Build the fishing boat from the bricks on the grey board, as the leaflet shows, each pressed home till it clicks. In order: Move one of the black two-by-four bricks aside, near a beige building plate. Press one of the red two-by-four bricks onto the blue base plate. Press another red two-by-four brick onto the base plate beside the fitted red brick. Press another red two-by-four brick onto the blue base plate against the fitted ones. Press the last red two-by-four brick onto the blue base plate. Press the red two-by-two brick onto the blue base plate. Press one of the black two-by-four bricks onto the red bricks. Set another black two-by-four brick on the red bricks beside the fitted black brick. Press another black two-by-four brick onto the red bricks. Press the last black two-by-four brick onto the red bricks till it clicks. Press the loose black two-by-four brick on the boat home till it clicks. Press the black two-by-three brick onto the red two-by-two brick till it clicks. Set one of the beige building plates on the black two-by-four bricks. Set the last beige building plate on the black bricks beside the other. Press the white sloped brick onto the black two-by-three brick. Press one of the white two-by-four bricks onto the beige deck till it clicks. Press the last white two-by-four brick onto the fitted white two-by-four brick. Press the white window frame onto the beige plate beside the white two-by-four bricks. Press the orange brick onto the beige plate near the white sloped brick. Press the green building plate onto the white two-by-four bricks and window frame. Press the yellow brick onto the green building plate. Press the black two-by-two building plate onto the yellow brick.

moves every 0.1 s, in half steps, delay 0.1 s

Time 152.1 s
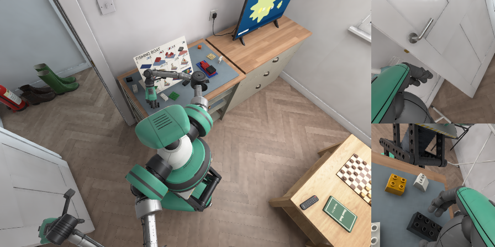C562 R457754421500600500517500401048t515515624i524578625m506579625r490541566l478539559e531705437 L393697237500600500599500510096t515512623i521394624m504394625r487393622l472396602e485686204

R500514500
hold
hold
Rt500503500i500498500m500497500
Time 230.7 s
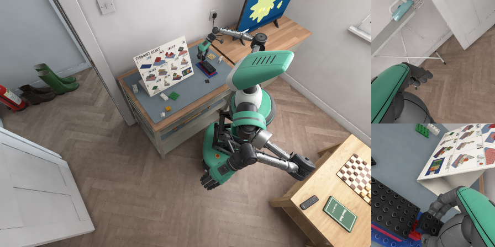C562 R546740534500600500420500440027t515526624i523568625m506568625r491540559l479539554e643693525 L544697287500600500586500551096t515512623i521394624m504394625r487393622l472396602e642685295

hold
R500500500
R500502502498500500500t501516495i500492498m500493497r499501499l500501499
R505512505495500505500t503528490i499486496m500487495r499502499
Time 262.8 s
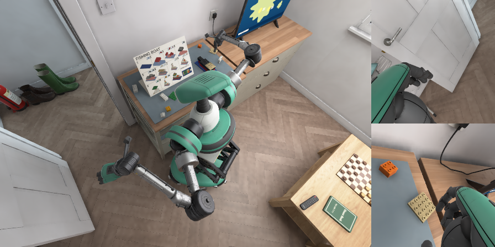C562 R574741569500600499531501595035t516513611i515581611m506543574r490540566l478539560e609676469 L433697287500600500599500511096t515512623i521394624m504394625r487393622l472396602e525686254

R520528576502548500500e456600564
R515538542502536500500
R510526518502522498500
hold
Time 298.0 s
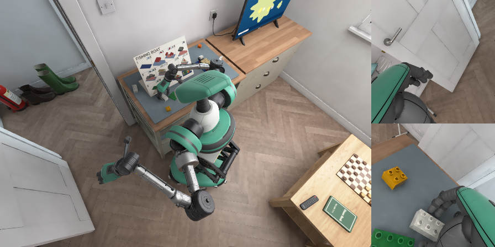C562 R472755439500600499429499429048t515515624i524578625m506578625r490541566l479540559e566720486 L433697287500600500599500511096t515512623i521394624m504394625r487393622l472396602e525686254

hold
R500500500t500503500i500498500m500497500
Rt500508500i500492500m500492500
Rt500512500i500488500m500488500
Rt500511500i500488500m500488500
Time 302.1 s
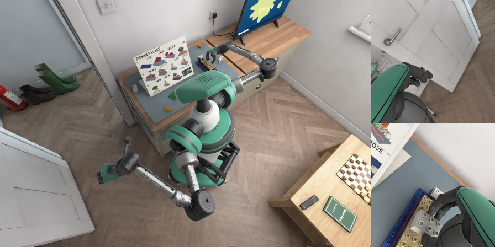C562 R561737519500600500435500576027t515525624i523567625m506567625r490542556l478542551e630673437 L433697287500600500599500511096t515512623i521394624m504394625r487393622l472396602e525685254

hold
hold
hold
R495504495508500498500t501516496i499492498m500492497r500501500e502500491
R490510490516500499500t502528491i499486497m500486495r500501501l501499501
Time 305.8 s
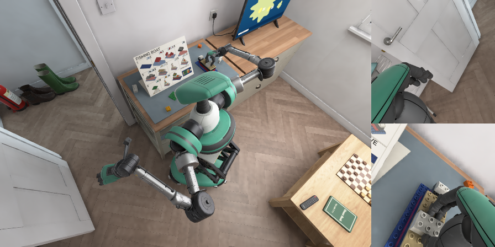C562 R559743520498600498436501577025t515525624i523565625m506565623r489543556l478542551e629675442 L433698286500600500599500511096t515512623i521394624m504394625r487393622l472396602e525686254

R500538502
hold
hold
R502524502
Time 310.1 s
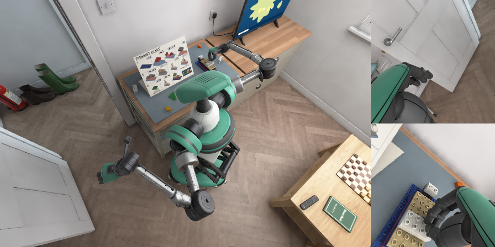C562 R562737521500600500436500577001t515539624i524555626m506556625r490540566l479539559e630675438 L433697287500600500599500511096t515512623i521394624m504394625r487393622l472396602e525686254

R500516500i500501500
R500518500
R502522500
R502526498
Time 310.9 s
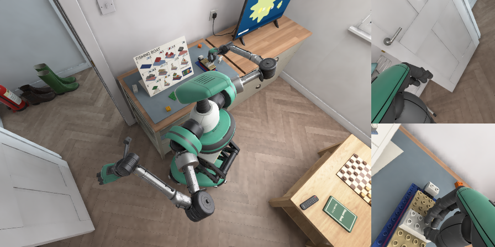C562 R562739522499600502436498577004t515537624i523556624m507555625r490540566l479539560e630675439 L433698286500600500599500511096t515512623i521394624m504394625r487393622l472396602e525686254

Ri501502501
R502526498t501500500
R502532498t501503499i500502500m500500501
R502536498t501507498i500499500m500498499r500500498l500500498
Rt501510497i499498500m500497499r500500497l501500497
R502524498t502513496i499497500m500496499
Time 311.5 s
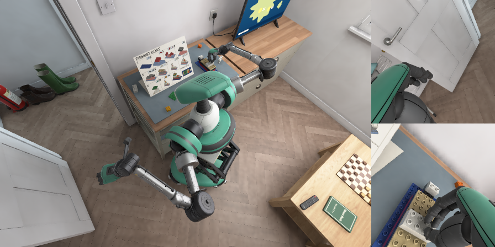C562 R562739522499600502436497577003t514537624i523555624m506555624r490540565l478539559e630675439 L433698286500600500599500511096t515512623i521394624m504394625r487393622l472396602e525686254

R502510498r500500497l501501497
R502498500t502512496i500497499r500500497
R500486502t502508497i500499499m500501500l500500498
R498474502t501503499i501502500m500502500r500500497l500500498
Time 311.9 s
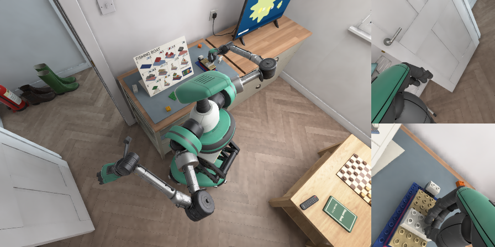C562 R562738521499600500436500577000t515543622i523553624m506552623r490540561l479540555e630675438 L433697287500600500599500511096t515512623i521394624m504394625r487393622l472396602e525686254

R500466498t500494502i501502502m500504502r500500505l500499505
R500470500
Rr500501504
R500498500r500501502
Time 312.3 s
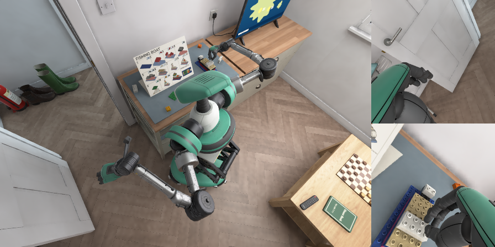C562 R562732522500600500436500577003t515538624i524556626m506556625r490540565l479539559e631674438 L433697287500600500599500511096t515512623i521394624m504394625r487393622l472396602e525686254

Rr500500501
hold
R500494490
R501484473
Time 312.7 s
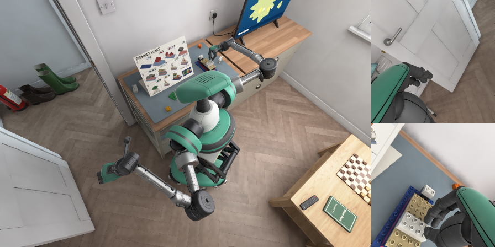C562 R562732521500600500436500577004t515538624i524556626m506556626r490540566l479539560e631674437 L433697287500600500599500511096t515512623i521394624m504394625r487393622l472396602e525686254

R502480442t500495500i500506500m500505500e523524454
R503488405t500489500i500511500m500511500e538562429
R503498397t500484500i500516500m500515500e536586427
R503502414498500500500t500482500i500517500m500517500e529618453
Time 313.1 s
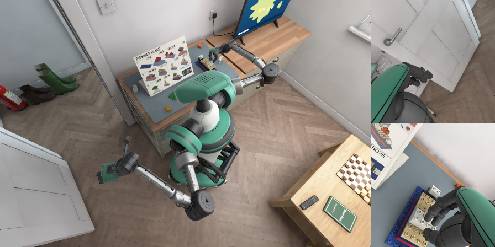C562 R563729506500600501436499577019t515530624i524564626m506564625r490540566l479539560e637685424 L433697287500600500599500511096t515512623i521394624m504394625r487393622l472396602e525686254

R501504445t500482500i500517500m500517500e517622484
R499502476t500482500i500517500m500517500e504570501
Rt500483500i500517500m500517500
hold
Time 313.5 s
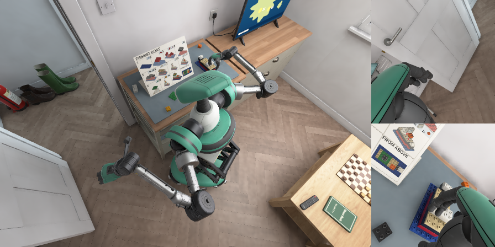C562 R563730497500600501436499577064t515508625i524586626m506586626r490540566l479539560e639701422 L433697287500600500599500511096t515512623i521394624m504394625r487393622l472396602e525685254

hold
hold
R482486492e498518521
R459470482e494520542
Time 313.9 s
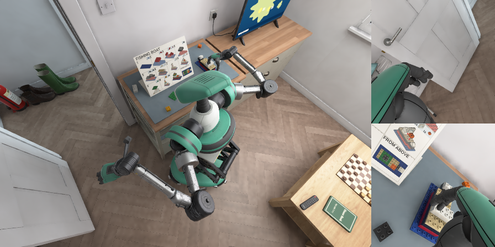C562 R563729496500600500436500577080t515499624i524594626m506595626r490540566l479539560e639702423 L433697287500600500599500511096t515512623i521394624m504394625r487393622l472396602e525685254

R435452475e490498561
R419440466
R406430460
R399426458
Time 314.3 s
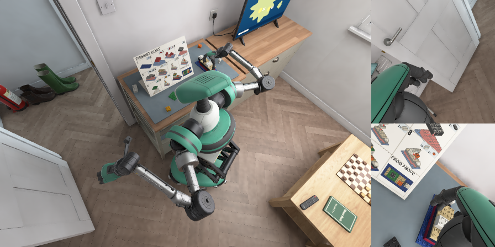C562 R548718490501600501436500577081t515499624i524594626m506595626r490540566l479539560e635698440 L433697287500600500599500511096t515512623i521394624m504394625r487393622l472396602e525686254

R395430454e430468635
R392436453e400482647
R397446454e376496642
R401458457496498503500
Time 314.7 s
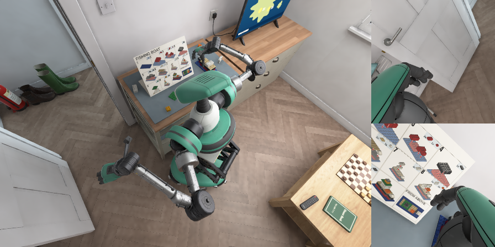C562 R524702479501600501436500577081t515499624i524594626m506595626r490540566l479539560e614694470 L433697287500600500599500511096t515512623i521394624m504394625r487393622l472396602e525686254

R397464454e321520613
R385468450498500500500e307506585
R378472446e328470546
R376478444e358446515
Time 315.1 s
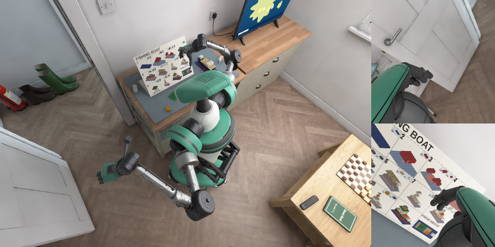C562 R503696470499600499436500577081t515499624i524595626m506595626r490540566l479539560e577694488 L433697287500600500599500511096t515512623i521394624m504394625r487393622l472396602e525686254

R378482442e385428495
R380488443e404420479 Le502494500
R378492446500500500500e412418467
R376498446500502500500e411422455
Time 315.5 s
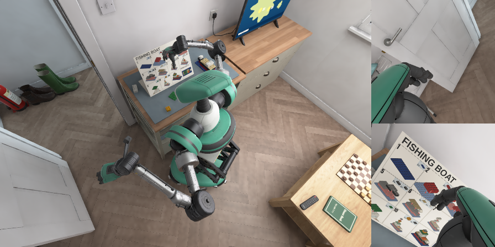C562 R478692458501600500437500577081t515499624i524595626m506595626r490540566l479539560e553677484 L433697287500600500599500511096t515512623i521394624m504394625r487393622l472396602e526685254

R374500446500506502500e403436445
R375500448502510502500e393460438
R375500450502512500500e387476427
R374502453500512500500e389488417
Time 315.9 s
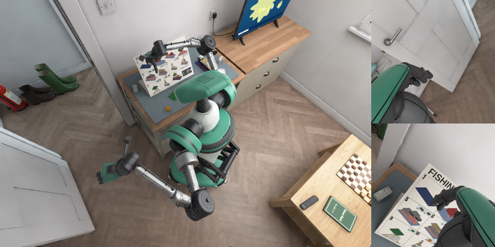C562 R451692446502600501442500581081t515499624i524595626m506595626r490540566l479539560e530666470 L433697287500600500599500512096t515512623i521394624m504394625r487393622l472396602e526685255

R376502462500510502500e400494411
R380504474500510500500
R391508496500510500500
R412530537500510500500
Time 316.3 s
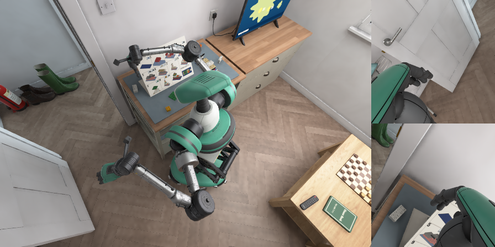C562 R425692439504600502449500586081t515499624i524595626m506595626r490540566l479539560e510667448 L433697287500600500599500511096t515512623i521394624m504394625r487393622l472396602e526685255

R434558565500512502500
R457596566500512502500
R474622550502512500500
R483632536502512498500
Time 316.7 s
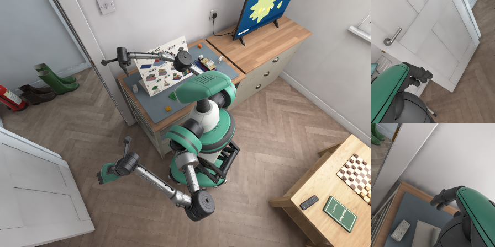C562 R412710451505600502459500591081t515499624i524595626m506595626r490540566l479539560e503677445 L433697287500600500599500511096t515512623i521394624m504394625r487393622l472396602e526685255

R487630525502510498500
R490622522500510500500
R492608518500510500500
R495584513502508498500
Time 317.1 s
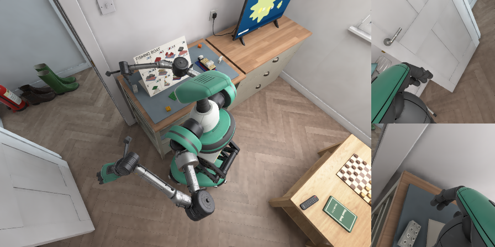C562 R410733455506600502465500594081t515499624i524595626m506595626r490540566l479539560e500690446 L433697287500600500599500511096t515512623i521394624m504394625r487393622l472396602e526685255

R497556507502506500500
R498526502
R500506500
hold
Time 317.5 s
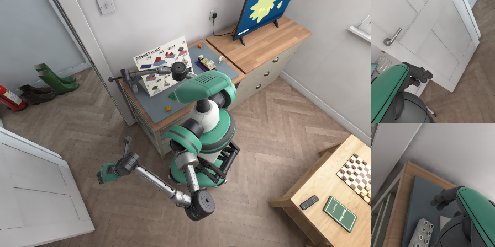C562 R409744457506600503469499595081t515499624i524595626m506595626r490540566l479539560e499695445 L433697287500600500599500511096t515512623i521394624m504394625r487393622l472396602e526685254

hold
R512512500500500498500e510512518
R522524499e515522534
R523534501
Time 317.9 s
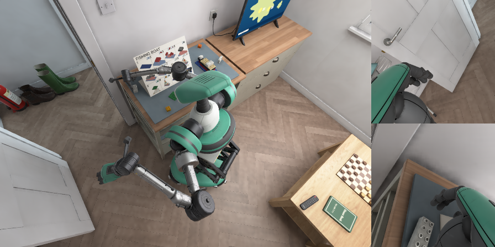C562 R411746456507600503469500595081t515499624i524595626m506595626r490540566l479539560e501697448 L433697287500600500599500511096t515512623i521394624m504394625r487393622l472396602e525685255

R517534503
R510536500
R504532499
R500522500
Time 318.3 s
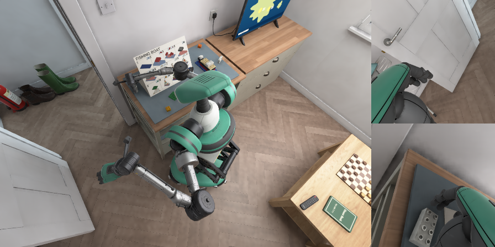C562 R414754457507600503469500595081t515499624i524595626m506595626r490540566l479539560e502701452 L433697287500600500599500511096t515512623i521394624m504394625r487393622l472396602e525685255

R500512500
hold
hold
Rt500503500i500499500m500498500
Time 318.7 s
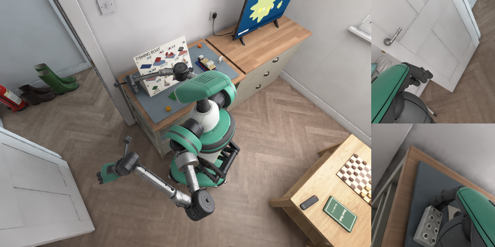C562 R414755457507600502469500595081t515499624i524595626m506595626r490540566l479539560e502702451 L433697287500600500599500511096t515512623i521394624m504394625r487393622l472396602e525685255

Rt500508500i500494500m500492500
R500500500t500512500i500490500m500489500
Rt500512500i500490500m500488500
Rt500511500i500491500m500488500
Rt500499500i500499500m500500499
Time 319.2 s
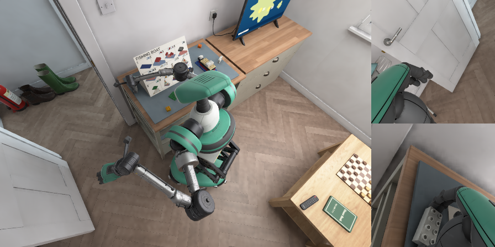C562 R414755457507600502469500595061t515509624i524585626m506584626r490540566l479539560e502702451 L433697287500600500599500511096t515512623i521394624m504394625r487393622l472396602e525685255

Rt500505500i500501500m500499499r500500499l500500499
Rt501511500i500499500m500497499r500500497l500500497
R500498500t501515499i499496499m500494499l501500497
R500492500t501513499m500493499r500500497
R500482500t500513499i499494500m500491499r500500497l501501497
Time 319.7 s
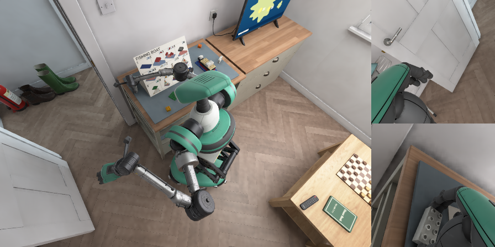C562 R413755457507600502469500595059t515511625i523585625m507585625r490540563l479539557e502701451 L433697287500600500599500511096t515512623i521394624m504394625r487393622l472396602e525685255

R500464500t500512499r500500497
R500454500r500500497l500500498
R502468500i500494500r500500497l500500498
R502488500
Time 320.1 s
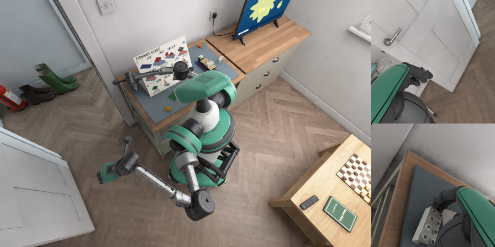C562 R413748457507600502469500595059t515510625i523585626m507584625r490540560l479540554e502698452 L433697287500600500599500511096t515512623i521394624m504394625r487393622l472396602e525685255

Rt500513499r500501498l500501498
hold
R498498498
R488488492r499501499l500501499
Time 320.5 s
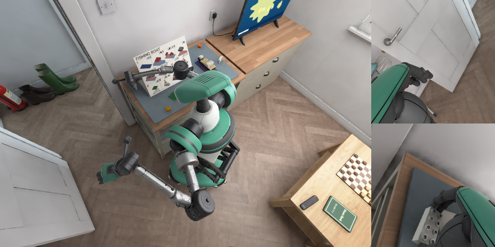C562 R413747457507600502469500595059t515510625i524585626m507584625r490541558l479541552e502698451 L433697287500600500599500511096t515512623i521394624m504394625r487393622l472396602e525685255

R480474482
R487456466
R499442457500498500500m499492499r500501499
R504436471500494500500
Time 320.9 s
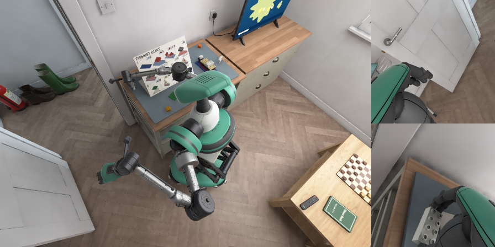C562 R411741451507600502469500595059t515510625i524585626m507584625r490541557l478542551e499695446 L433697287500600500599500511096t515512623i521394624m504394625r487393622l472396602e525685255

R505440483500490500500e507466503
R515456464500480500500e515470521
R533472434500472500500e525482540
R559486410498466500500e531490553
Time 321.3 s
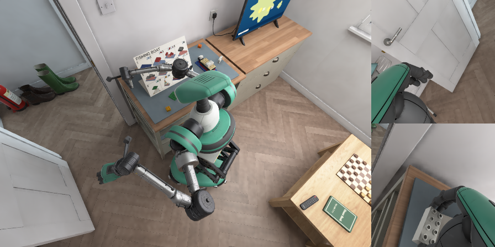C562 R413730444507600504458499591059t515510625i524585626m506584625r490542556l478542551e502689450 L433697287500600500599500511096t515512623i521394624m504394625r487393622l472396602e525685255

R583494407498462500500e539492559
R608498439500460500500
R625500480500462498500
R629502520498462498500
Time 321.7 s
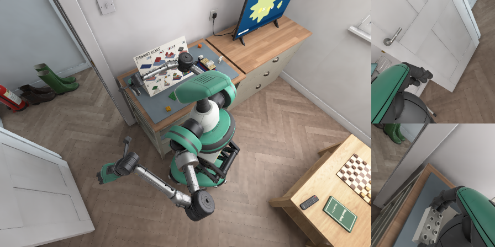C562 R433728429504600506434498576059t515510625i524585626m506584625r490542556l478542551e515688466 L433697287500600500599500511096t515512623i521394624m504394625r487393622l472396602e525685254

R624502548498462498500
R620500567499462496500e645512588
R618500576499460496500e662514571
R614498578500460498500e678522553
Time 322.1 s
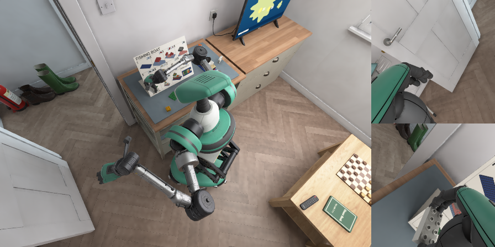C562 R459729440503600507416499554059t515510625i524585626m506584625r490542556l478542551e545692485 L433697287500600500599500511096t515512623i521394624m504394625r487393622l472396602e525685255

R613500583500462498500e688526528
R611500583500462498500e692524501
R611500583500462498500
R611498583500462500500
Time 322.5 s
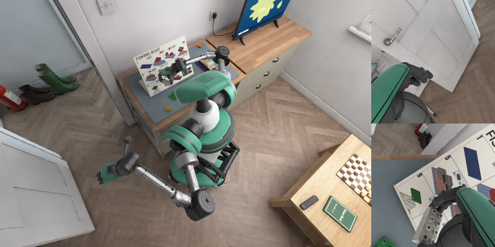C562 R483729457501600507404499527059t515510625i524585626m506584625r490542556l478542551e585697486 L433697287500600500599500511096t515512623i521394624m504394625r487393622l472396602e526685254

R611500583500462500500t499513499m500492499r500501499
R611500583500460498500
R609500582500462498500e603516424
R604500578500464500500e572516434
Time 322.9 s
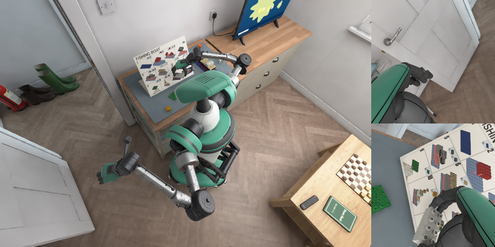C562 R506729475500600507400500499059t514510625i524584626m506584626r490543556l478542551e615700470 L433697287500600500599500511096t515512623i521394624m504394625r487393622l472396602e525685254

R596500570500466500500e549514449
R577500557500472498500e526510470
R556500542502480498500e511508485
R529500523502490498500
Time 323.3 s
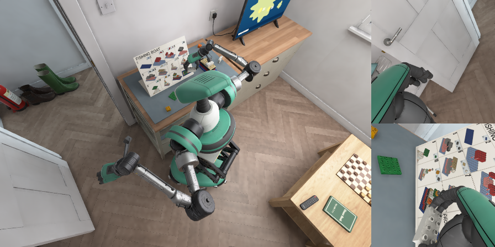C562 R524729488497600506403499477059t514510625i524584626m506584626r490543556l478542551e623703462 L433697287500600500599500511096t515512623i521394624m504394625r487393622l472396602e525685255

R510500508
hold
R500500500500500498500
hold
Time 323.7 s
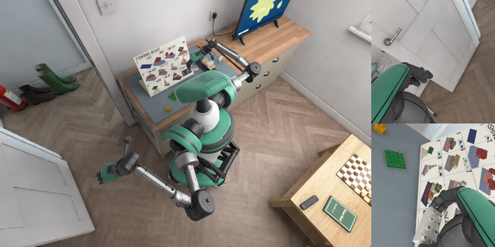C562 R527729490498600507403499474059t514510625i524584626m506584626r490543556l478542551e623703461 L433697287500600500599500511096t515512623i521394624m504394625r487393622l472396602e525685255

hold
B498498502
B495493505
R502500500 B491488509
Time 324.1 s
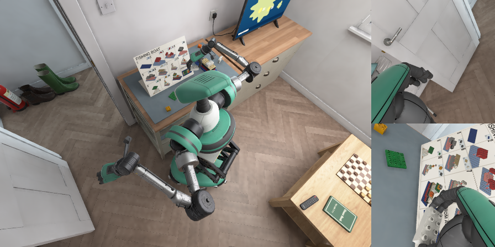C562 R527728490498600507404500473059t514510625i524584626m506584626r490543556l478542551e624703463 L434698286500600500599500512096t515512623i521394624m504394625r487393622l472396602e528685255

B488484512
B485479516
B482475519
B479471522
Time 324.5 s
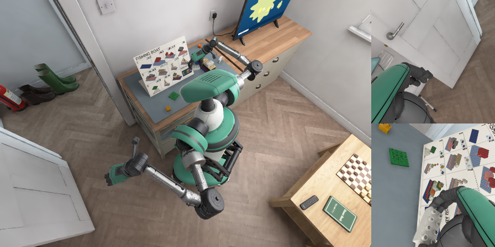C562 R531729493498600507405500469059t514510625i524584626m506584626r490543556l478542551e629703469 L448697285500600500599500517096t515512623i521394624m504394625r487393622l472396602e542685258

B477468525
Rt501513499 B475464527
B473462529
B471460530
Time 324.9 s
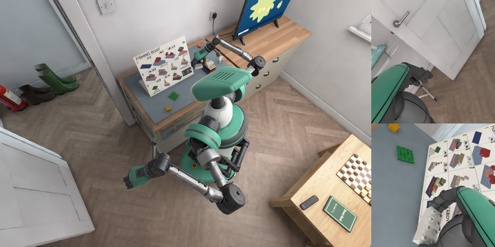C562 R537729497497600506407500463059t514510625i524584626m506584626r490543556l478542551e637703482 L468697284500600500597500523096t515512623i521394624m504394625r487393622l472396602e568685264

B470458532
B470457533
B470456533
B470457533
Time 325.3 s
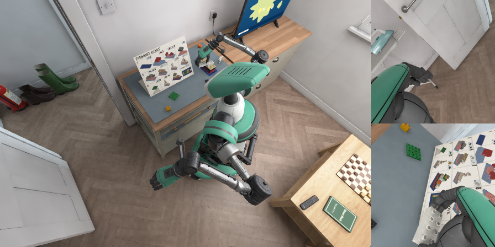C562 R544728503497600506411500454059t515510625i524584626m506584626r490543556l478542551e645703498 L497697284500600500594500533096t515512623i521394624m504394625r487393622l472396602e598685274

B470457532
B471459531
B472461530
B473463529
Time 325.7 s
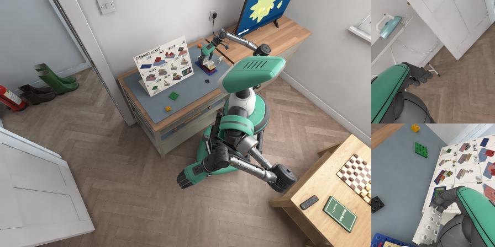C562 R551729510496600506416500445059t515510625i524584626m506584626r490543556l478542551e652703515 L525697288500600500591500542096t515512623i521394624m504394625r487393622l472396602e626685287

B475465526
B478469523
B480473521
B483477518
